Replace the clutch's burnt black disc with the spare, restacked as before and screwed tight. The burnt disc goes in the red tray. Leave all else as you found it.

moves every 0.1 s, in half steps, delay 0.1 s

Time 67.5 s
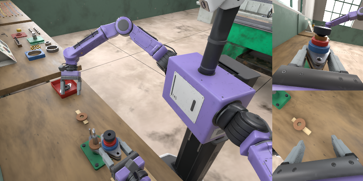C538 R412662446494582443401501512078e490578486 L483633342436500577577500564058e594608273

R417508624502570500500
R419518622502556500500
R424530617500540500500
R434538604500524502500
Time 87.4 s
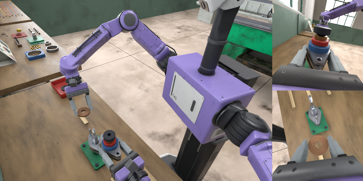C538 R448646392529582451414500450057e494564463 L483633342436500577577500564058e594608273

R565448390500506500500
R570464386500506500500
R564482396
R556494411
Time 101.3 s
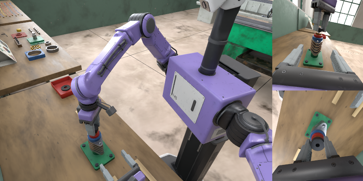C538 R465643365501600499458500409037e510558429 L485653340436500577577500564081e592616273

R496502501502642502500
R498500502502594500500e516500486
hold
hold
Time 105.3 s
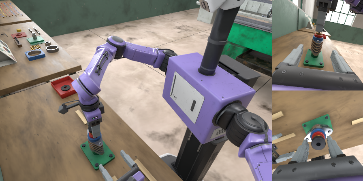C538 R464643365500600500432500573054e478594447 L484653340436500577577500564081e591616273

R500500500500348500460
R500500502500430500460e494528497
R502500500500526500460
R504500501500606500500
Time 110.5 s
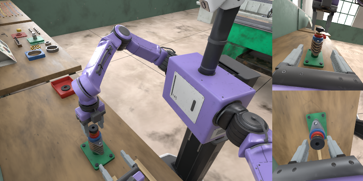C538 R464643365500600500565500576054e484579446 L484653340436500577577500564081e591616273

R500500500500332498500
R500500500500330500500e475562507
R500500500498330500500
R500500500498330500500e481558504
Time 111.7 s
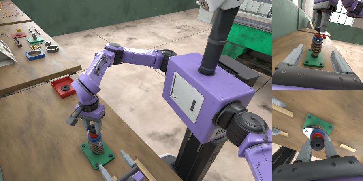C538 R464643365500600500410500543037e478596447 L484653340436500577577500564081e591616273

R504500501500670500500
R504500499500670500500e520440499
R504500499500672500500
R504500499500672500500e523446493
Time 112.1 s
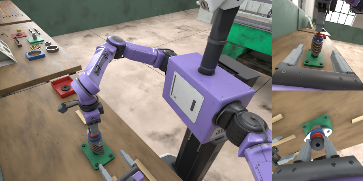C538 R464643365500600500476500597037e480587447 L484653340436500577577500564081e591616273

R504500499500672500500
R504500499500672500500e528446490
R504500499500672500500
R504500499500672500500e535444482
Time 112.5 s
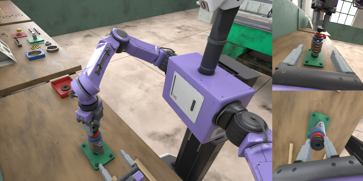C538 R464643365500600500560500580037e484579446 L484653340436500577577500564081e591616273

R503502496500672500500
R503502496502672500500e542448475
R503502496502672500500
R503502496502672500500e546452470
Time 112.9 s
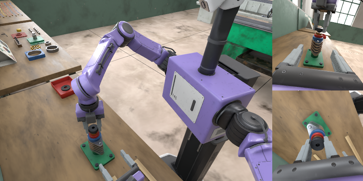C538 R464643366500600500600500503037e490571443 L484653340436500577577500564081e591616273

R500502498502672502500
R500502498500672502500e551458466
R500502498500674502500
R500502498502674502500
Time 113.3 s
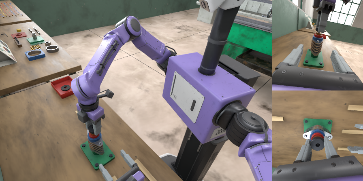C538 R464643365501600500565499424037e498564438 L484653340436500577577500564081e591616273

R498502498502672502500e558468457
R498502500502672502500
R498502500502672502500
R498502500502672502500
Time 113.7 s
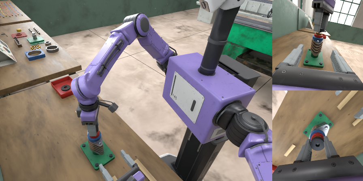C538 R464643365501600499480500402037e506559431 L484653340436500577577500564081e591616273

R498500500502662502500e554488455
R498500502502620500500
R498500502502572500500
hold
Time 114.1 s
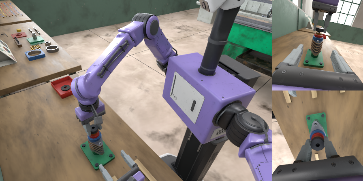C538 R464643365500600500420500440037e512558427 L484653340436500577577500564081e591616273

hold
hold
hold
R500500502502452500517
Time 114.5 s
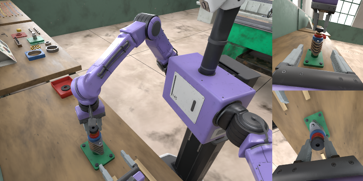C538 R464643365500600500412500452037e514558426 L485653340436500577577500564081e591616273

R500500502502400500500
R500500500500358498500
R500500500500340498500
R500500500500334498500e441520547
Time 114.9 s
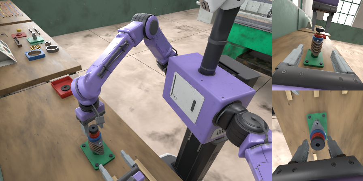C538 R464643365500600500445500417054e508559430 L484653340436500577577500564081e591616273

R500500500500332500500
R500500500500332500500
R500500500498332500500e442534543
R500500500500332498500
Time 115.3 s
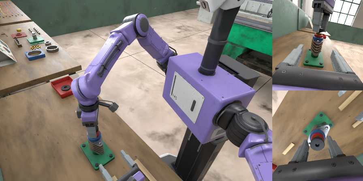C538 R464643365500600500530500405054e500563436 L484653340436500577577500564081e591616273

R500500500500330498500
R498500500500330500500e449546534
R500500500500332500500
R500500500500332500500
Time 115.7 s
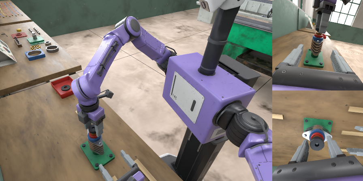C538 R464643365500600500593500464054e492569442 L484653340436500577577500564081e591616273

R500498500500332498500e456554524
R500498500500332498500
R498500500500332498500
R500500500498332500500e465558518
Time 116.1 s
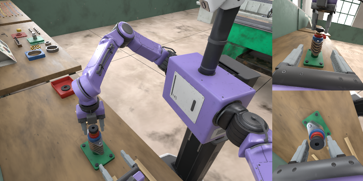C538 R464643365500600500587499550054e485577445 L484653340436500577577500564081e591616273

R500500500498330500500
R500500500498330500500
R500500500500330500500e475558507
R500500500500332500500
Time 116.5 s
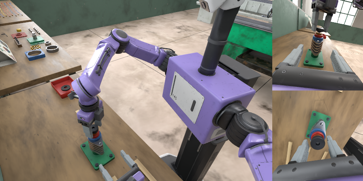C538 R464643365500600500515500599054e481586447 L484653340436500577577500564081e591616273

R500500500500332500500e477562503
R500500500500332500500
R500500500500332500500e484560500
R500500500500332500500
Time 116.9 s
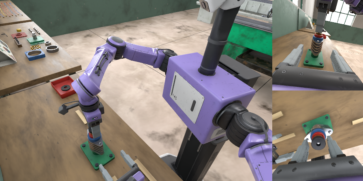C538 R464643365500600500441500581054e479593447 L484653340436500577577500564081e591616273

R500500500500348500460
R500500500500430500460e496524499
R500500500500526500460
R502500500500606500490e506468501
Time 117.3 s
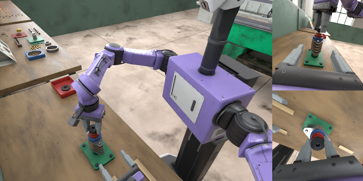C538 R464643365500600500401500515037e477600447 L484653340436500577577500564081e591616273

R502500500500648500490
R504500501500664500490e512450502
R504500501500670500500
R504500499500670500500
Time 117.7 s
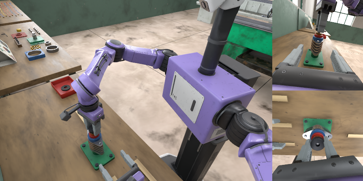C538 R464643365500600500436500577037e479592447 L484653340436500577577500564081e591616273

R504502499500672500500e522442499
R504502499500672500500
R504502499500672500500e525446493
R504502499500672502500
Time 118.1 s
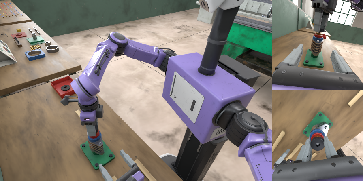C538 R464643365500600500520500598037e482583447 L484653340436500577577500564081e591616273

R504502499500672502500
R504502499500672502500e534446484
R502502498500672500500
R503502496500672500500
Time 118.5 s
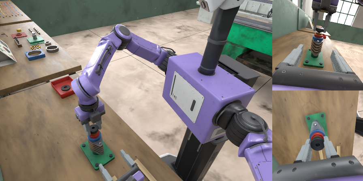C538 R464643365500600500583500555037e486577445 L484653340436500577577500564081e591616273

R503502496500672502500e544448474
R503502496500672502500
R500502498502672502500
R500502498502672502500e551456464
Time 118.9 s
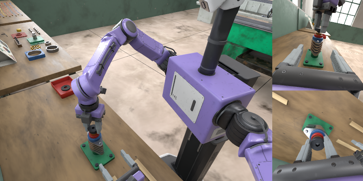C538 R464643365501600500591499459037e494567440 L484653340436500577577500564081e591616273

R500502498502672502500
R500502498502672502500
R498502498502672502500
R498502500502672502500e558472455
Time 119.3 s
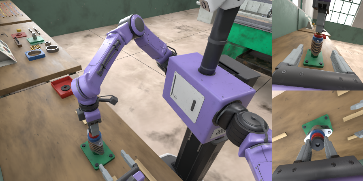C538 R464643365501600500536499407037e500563436 L484653340436500577577500564081e591616273

R498502500502672502500
R498502500502672502500
R498502500502662502500
R498502502502620500500
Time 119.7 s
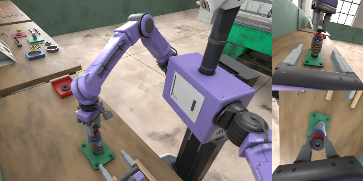C538 R464644365501600499439500420037e511558428 L484653340436500577577500564081e591616273

R498500502502572500500
hold
hold
hold
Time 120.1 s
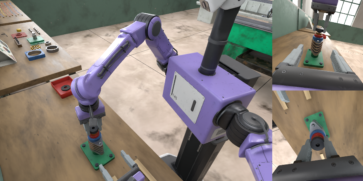C538 R464644365500600499413500451037e514558425 L484653340436500577577500564081e591616273

hold
R500500502502452500517e480504515
R500502502502402500500
R500500500500358500500
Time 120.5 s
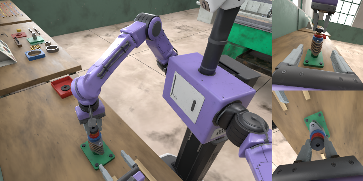C538 R464644365500600500417500444054e512558427 L485653340436500577577500564081e591616273

R500500500500340498500
R500500500500334498500e441522547
R500500500500332498500
R500500500500330500500
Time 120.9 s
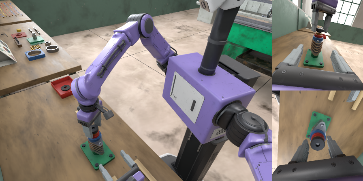C538 R464644365500600500486500401054e504561433 L484653340436500577577500564081e591616273

R500500500498330500500
R500500500500332500500e444538539
R500500500500332498500
R500498500500332498500
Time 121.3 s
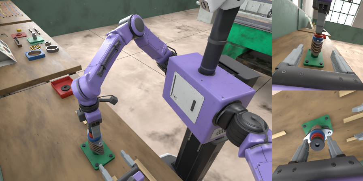C538 R464644365500600500568500427054e495566439 L484653340436500577577500564081e591616273

R498498500500332498500e452550530
R500500500498332500500
R500500500498332500500
R500500500500330500500e461554521
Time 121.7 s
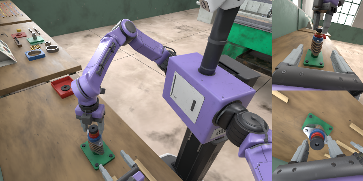C538 R464644365500600500600500508054e488573444 L484653340436500577577500564081e591616273

R500500500500330500500
R500500500500330500500
R500500500500332500500e470558512
R500500500500332500500
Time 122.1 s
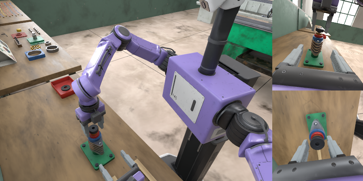C538 R464644365500600500556500583054e483582446 L484653340436500577577500564081e591616273

R500500500500332500500
R500498500500332498500e477560505
R500500500500330498500
R500500500500330498500
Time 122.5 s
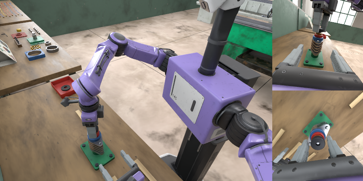C538 R464644365500600500471500596054e479591447 L484653340436500577577500564081e591616273

R500500500498332500500e484558502
R500500500498332500500
R500500500498348500460e488556496
R500500500500430500460
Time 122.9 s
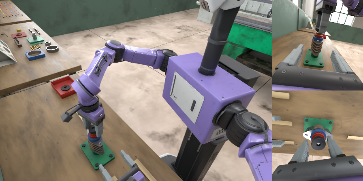C538 R464644365500600500407500537051e477599447 L484653340436500577577500564081e591616273

R502500498500528500462
R502500498500608500500e506466499
R502500498500648500500
R502500498500664500500
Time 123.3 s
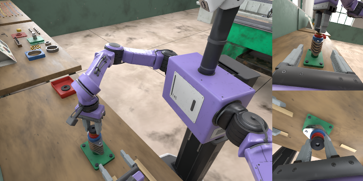C538 R464644365500600500410500544037e478597447 L484653340436500577577500564081e591616273

R502502498500668500500e516444500
R502502498500670500500
R502502498500672500500e521446497
R502502498500672500500
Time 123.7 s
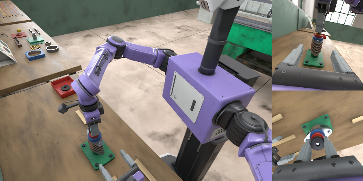C538 R464644365500600500465500594037e479590447 L484653340436500577577500564081e591616273

R502502498500672500500e525444491
R502502498502672500500
R502502498502672500500e530446486
R502502498502672500500
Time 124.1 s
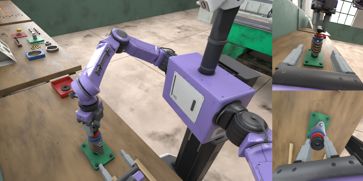C538 R464644365500600500561500580037e484579446 L484653340436500577577500564081e591616273

R502502498502672500500
R502502498502672500500e541448477
R502502498502672500500
R502502498500672500500
